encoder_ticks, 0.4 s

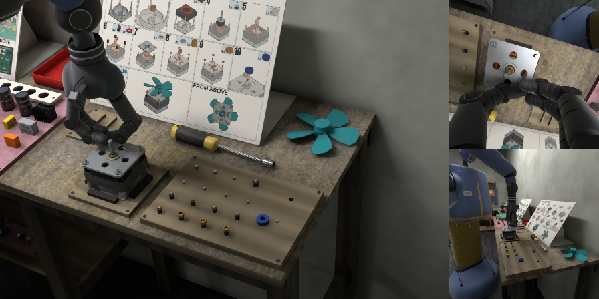R joints 113 16 -110 119 -68 14 33, 598 50 63, -1 0 -100, -93 36 1, 0, tips 0 -11 159, 15 0 156, -15 13 161. Torso joints 574. Camera 787 -917 766, 2 79 -62, 99 -9 -7
3334,2226,797,3398,1275,2202,2422,0,0,-11,159,15,0,156,-15,13,161,574

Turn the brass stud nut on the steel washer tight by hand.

3316,2228,819,3398,1251,2195,2697,0,0,6,147,15,-5,152,-15,-6,151,574
